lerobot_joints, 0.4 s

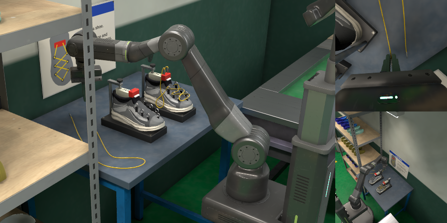R joints -18 46 45 0 89 -121, 683 138 87, 0 0 -100, 65 76 0, 4. Torso joints 302. Base. Camera -530 1361 859, 51 -74 -44, -82 -58 3
{"j1.pos": -18.4, "j2.pos": 45.8, "j3.pos": 45.0, "j4.pos": -0.1, "j5.pos": 88.9, "j6.pos": -121.4, "grip.pos": 4, "t1.pos": 301.6, "forward.pos": 0.0, "left.pos": 0.0, "turn_left.pos": 0.0}

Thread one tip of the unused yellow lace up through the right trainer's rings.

{"j1.pos": -22.3, "j2.pos": 44.1, "j3.pos": 42.2, "j4.pos": -0.2, "j5.pos": 93.5, "j6.pos": -109.6, "grip.pos": 0, "t1.pos": 301.5, "forward.pos": 0.1, "left.pos": 0.0, "turn_left.pos": 0.0}
